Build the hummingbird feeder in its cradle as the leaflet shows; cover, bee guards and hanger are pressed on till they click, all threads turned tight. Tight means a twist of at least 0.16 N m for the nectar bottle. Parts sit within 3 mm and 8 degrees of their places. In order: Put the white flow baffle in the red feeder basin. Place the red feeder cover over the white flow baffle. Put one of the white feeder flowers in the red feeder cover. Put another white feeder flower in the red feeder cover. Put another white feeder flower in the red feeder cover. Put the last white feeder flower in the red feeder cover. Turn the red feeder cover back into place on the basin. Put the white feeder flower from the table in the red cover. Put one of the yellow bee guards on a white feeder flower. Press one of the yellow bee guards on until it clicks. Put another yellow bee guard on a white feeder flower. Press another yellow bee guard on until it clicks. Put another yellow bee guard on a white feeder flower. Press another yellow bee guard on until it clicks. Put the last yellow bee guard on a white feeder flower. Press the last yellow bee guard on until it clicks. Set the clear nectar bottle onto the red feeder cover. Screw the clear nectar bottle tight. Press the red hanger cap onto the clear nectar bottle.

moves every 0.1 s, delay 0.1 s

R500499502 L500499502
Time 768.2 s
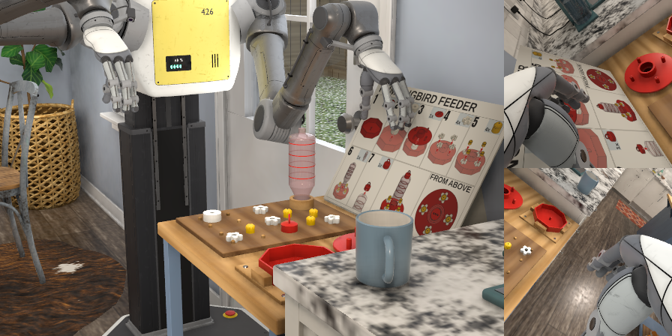C514 R431560620500600500547500412104t509490633i525612635m507613635r489613631e336528657 L565576646500600500453500588104t509510633i525388635m506387635r489387631e513588707

hold
Rr500489501
Rr499455493
Ri501500500r499437468
Rr500446443
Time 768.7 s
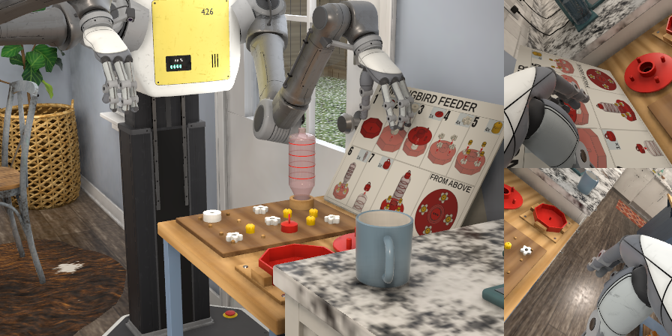C514 R431560620500600500547500412104t509490633i525612635m507613635r488583630e336528658 L564576646500600500453500588104t509510633i525388635m506387635r489387631e513588707

Rr501475449 L501499501
Rr501495472
R501499501r501500492
Rt500502501i500499500
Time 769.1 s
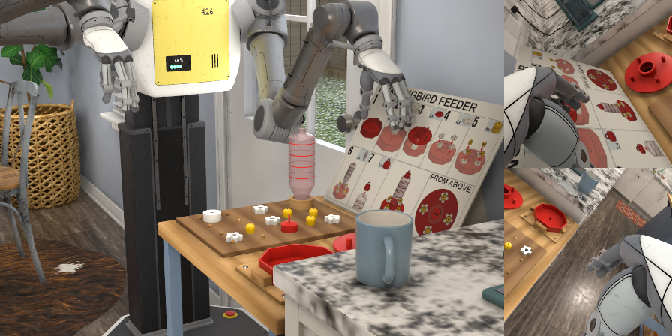C514 R431560620500600500547500412104t509490633i526612635m507613635r489543573e336528658 L565576646500600500453500588104t509510633i525388635m506387635r489387631e513588707

Rt501506501i500496501m500496500r500500499 L502495501499500498500e506500500
R500497502t501509501i500493501m500493500 L505487500499500496500e516500501
Rt502510500i500491500m500490500 L510475498499500491500e532497501
Rt501507500i500489500m500489500 L514462497498501487500e546493502
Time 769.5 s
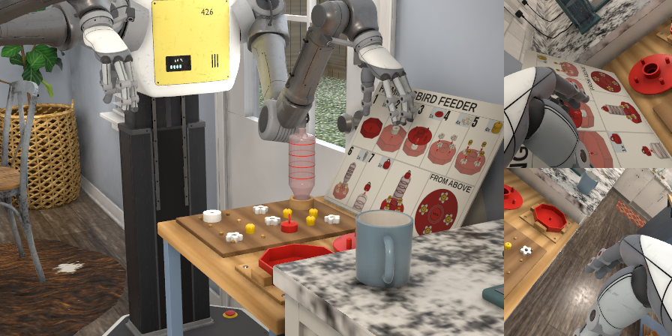C514 R431560620500600500547500412094t510496634i526606636m506608635r489543572e336528657 L566572646504600500453502588104t509510633i525388635m506387635r489387631e516588708

Ri500491499m500489500 L516456497497501485500e545488499
Rt500502499i500491500m500489500 L514456498497501485500e533483495
Rt501505500i500496500m500495500 L510463499497500488500
Rt501509500i500495500m500495500 L507473500498500491500
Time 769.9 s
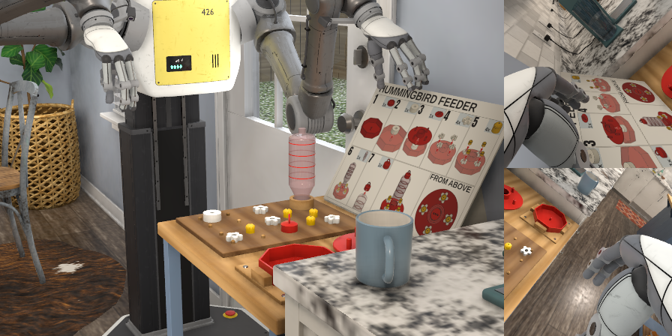C514 R432560620500600500547500412075t511503634i526594635m506594635r489543572e336528657 L573555644526597497455515588104t509510633i525388635m506387635r489387631e532583708

Rt500504500i500498500 L504486501
Rt500518499i499489499m500489498r500500497 L502494502
Rt500499500i500498500m500498500r501500500
Rt500501500
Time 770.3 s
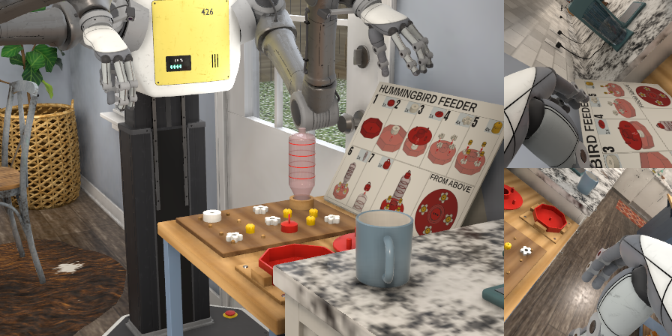C514 R431560620500600500547500412055t513515634i525587635m506586634r489543570e336528657 L574549644531595496456518588104t509510633i525388635m506387635r489387631e535580706

Rt499496500
hold
hold
R501498503r499500500 L501499502
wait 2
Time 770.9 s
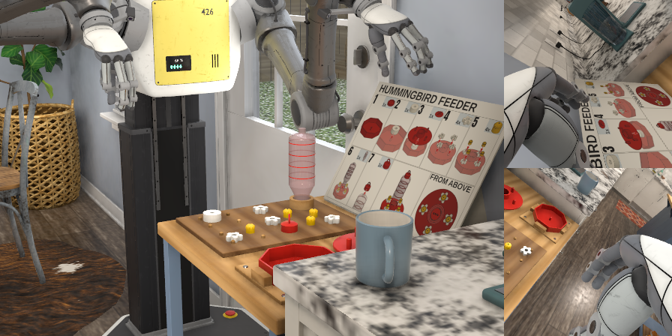C514 R431560620500600500547500412060t512513634i526589635m506589635r490543571e336528657 L574549644531595496456518588104t509510633i525388635m506387635r489387631e535580706

L501499502
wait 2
B500497503
B499492507
L499499501500500499500 B499487511
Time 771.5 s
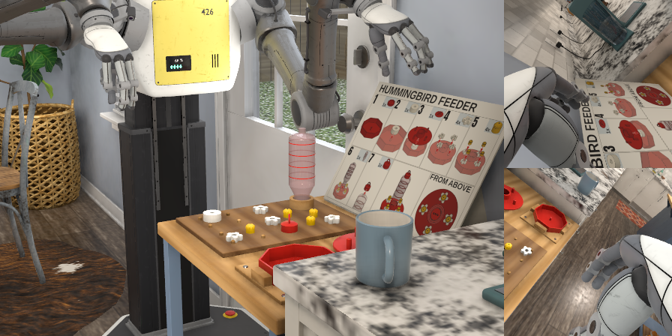C514 R432560620500600500548500412060t512512634i526589635m506589635r489543571e336528657 L575549644531595496456518588104t509510633i525388635m506387635r489387631e535580706

B498482516
B498477521
B498472526
L501499502 B498467529
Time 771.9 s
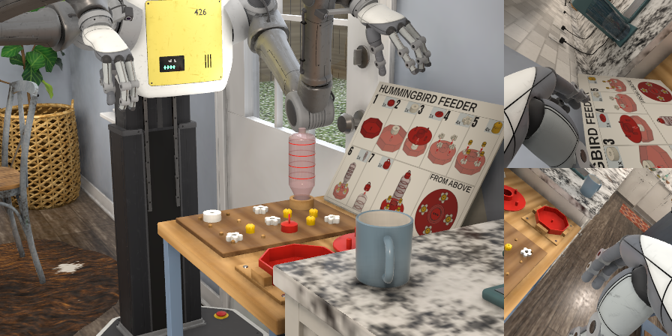C514 R432560617500600500552500414060t512512634i526589635m506589635r489543571e334528649 L574549647532595498452518586104t509510633i525388635m506387635r489387631e531580708

B497462534
B497458538
B497454541
B496450545
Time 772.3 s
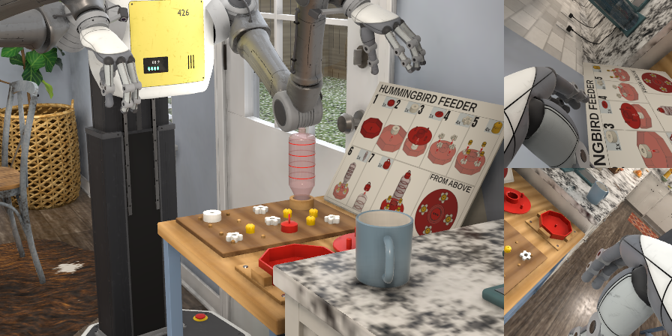C514 R433560610500600500560500420060t512512634i526589635m506589635r489543571e333528633 L571549654532595501444518581104t509510633i525388635m506387635r489387631e524580710

B496446549
B497443552
B497439555
B496437557
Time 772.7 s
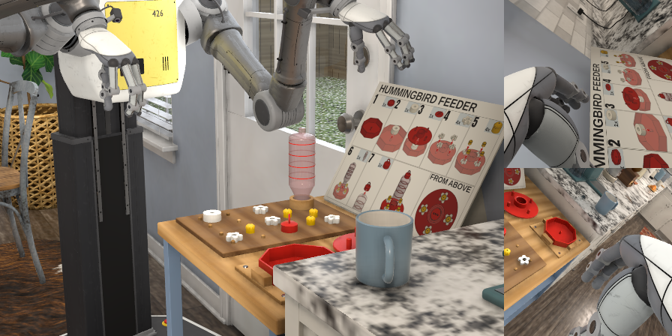C514 R436559600500600500570500429060t512512634i526589635m506589635r489543571e333528609 L567549663532595505433518572104t509510633i525388635m506387635r489387631e512580712

B496435559
B497432561
B497431562
B496429563
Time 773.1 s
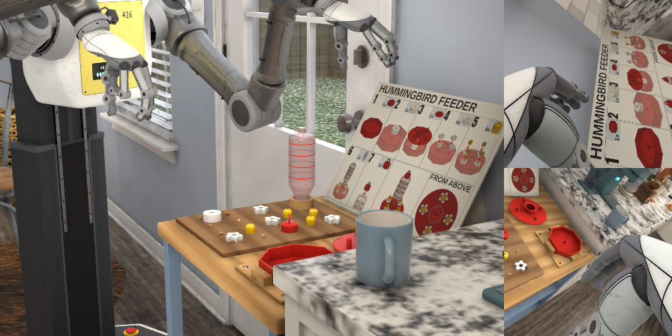C514 R441559589500600500581500442060t512512634i526589635m506589635r489543571e339528580 L559549673530595511422518560104t509510633i525388635m506387635r489387631e497580712

B496429564
B497428565
B497428565
B496428565
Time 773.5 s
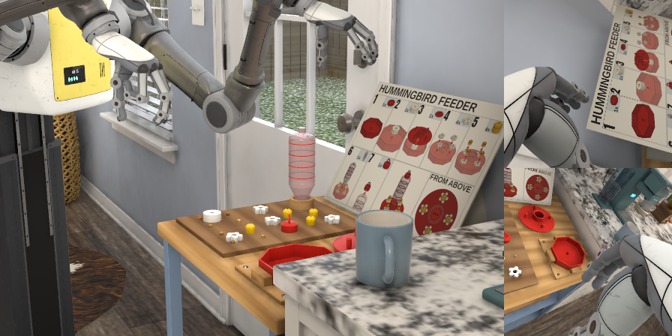C514 R449560577500600500591500458060t512512634i526589635m506589635r489543571e350528549 L549549682528595516412518544104t509510633i525388635m506387635r489387631e481580709

B496429564
B497430563
B497431562
B497433560
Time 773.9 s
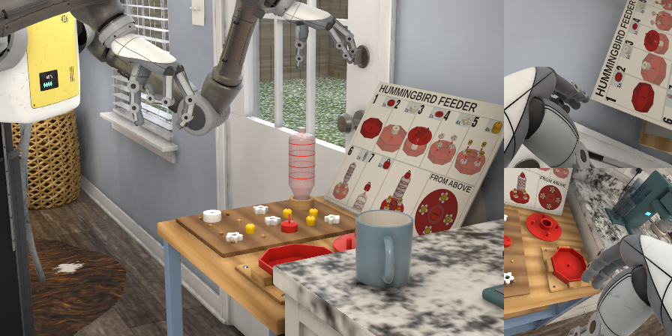C514 R459559568500600500597500476060t512512634i526589635m506589635r489543571e367528522 L538549689524595521405518527104t509510633i525388635m506387635r489387631e466580703

B496435559
B496437557
B497440554
B497443551
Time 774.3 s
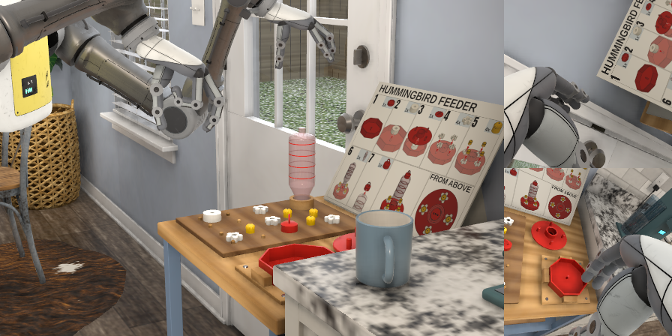C514 R470560561500600500600500493060t512512634i526589635m506589635r489543571e387528500 L527549694520595525402518511104t509510633i525388635m506387635r489387631e453580695

B497448547
B497451544
B497455541
B497459537
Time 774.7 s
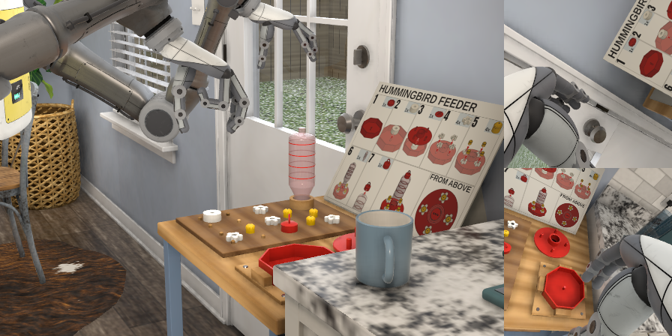C514 R479560556500600500600500507060t512512634i526589635m506589635r489543571e406528484 L517549696517595528402518497104t509510633i525388635m506387635r489387631e444580687

B497464533
B497468528
B498473524
B498478520
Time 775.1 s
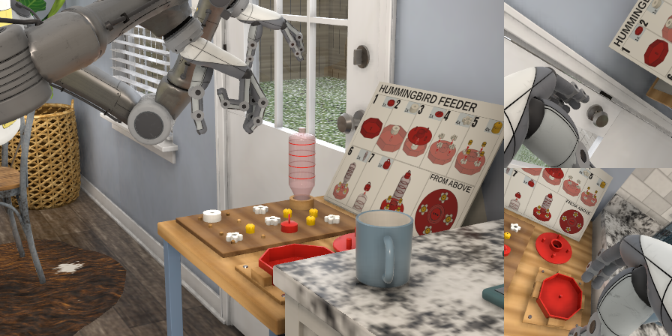C514 R486560554500600500599500517060t512512634i526589635m506589635r489543571e421528475 L510549697514595529403518487104t509510633i525388635m506387635r489387631e438580680

B498484515
B499489510
B500494505
hold
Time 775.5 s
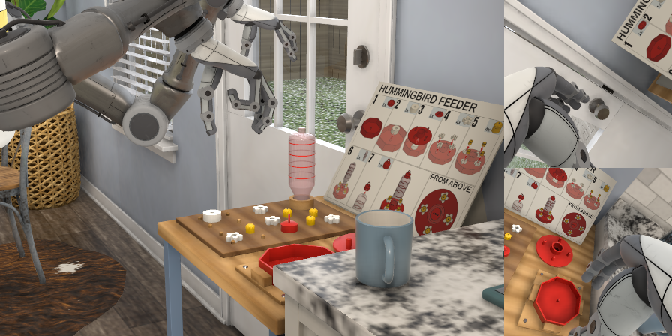C514 R490560553500600500598500521060t512512634i526589635m506589635r489543571e428528471 L506549697512595530403518482104t509510633i525388635m506387635r489387631e436580677

hold
hold
hold
hold
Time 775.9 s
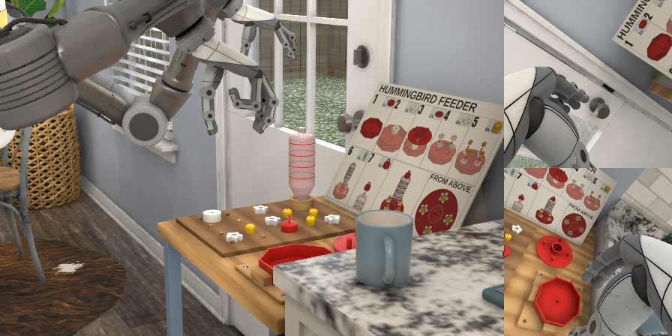C514 R490560553500600500598500521060t512512634i526589635m506589635r489543571e428528471 L506549697512595530403518482104t509510633i525388635m506387635r489387631e436580677

R498499501
R497500505502499501500
R493502512505499503500e503504501
R489503519509498505500e503504502
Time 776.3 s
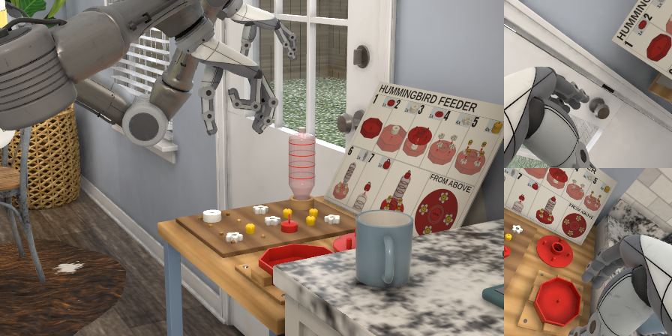C514 R489560554499600501598500522060t512512634i526589635m506589635r489543571e428528471 L506549697512595530403518482104t509510633i525388635m506387635r489387631e436580677

R484503526512497508500e504504502
R480503532516497511500e506508504
R476500538520497514500e505511502
R472496543525498517500e504510503
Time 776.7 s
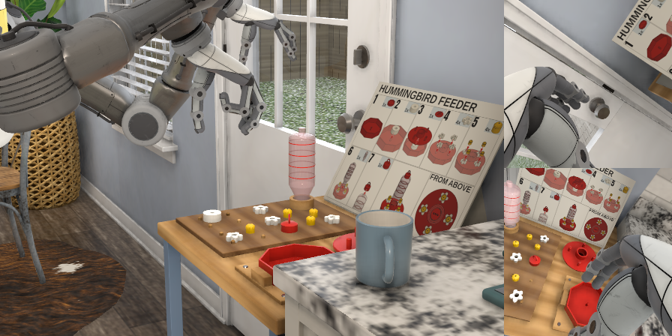C514 R483561564488598517596508526060t512512634i526589635m506589635r489543571e429530472 L506549697512595530403518482104t509510633i525388635m506387635r489387631e436580677

R469489547528499521500e504510502
R468483548530501525500e507513505
R471474548532503528500e508515506
R476466545534506532500e507516506
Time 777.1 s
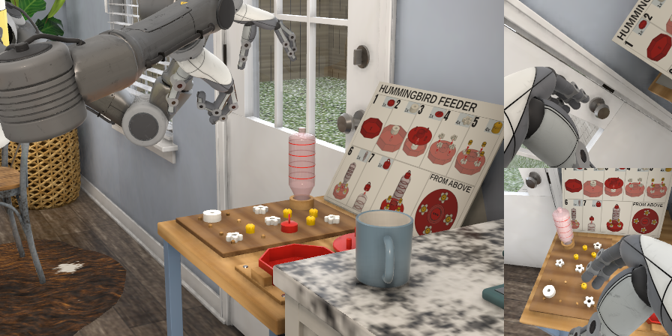C514 R469557584460578549591525533060t512512634i526589635m506589635r489543571e431533473 L506549697512595530403518482104t509510633i525388635m506387635r489387631e436580677

R484458541536509538500e505517504
R496453534536512543500e506518506
R510450527535514547500e507518507
R524453521533516551500e508519508
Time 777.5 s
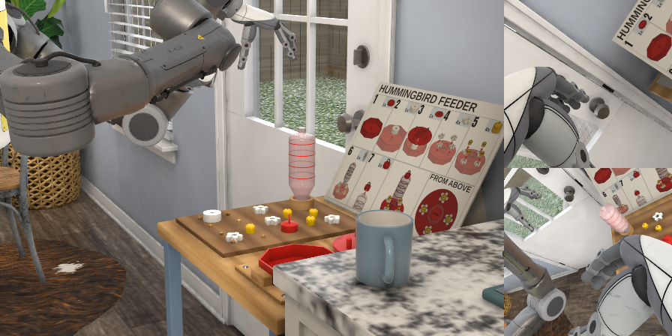C514 R461538602442519579574553542060t512512634i526589635m506589635r489543571e434538475 L506549697512595530403518482104t509510633i525388635m506387635r489387631e436580677

R537460515530518557500e509519509
R547469509527518562500e510518511
R553481506525517567500e511516512
R557493507523516572500e514514514
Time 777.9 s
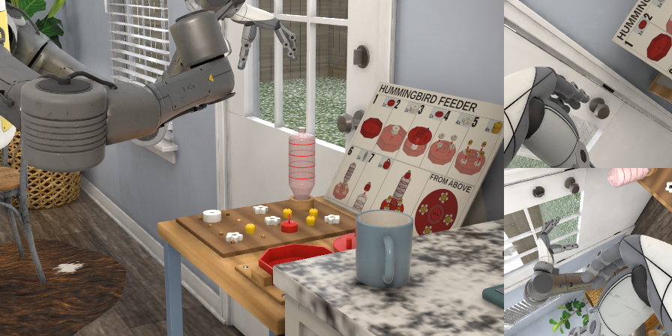C514 R477519609477449583531577556060t512512634i526589635m506589635r489543571e438544479 L506549697512595530403518482104t509510633i525388635m506387635r489387631e436580677

R557506509522515576500e517511516
R552517512521514579500e521511520
R542529517518514580500e524511525
R531533520516515578500e526508527
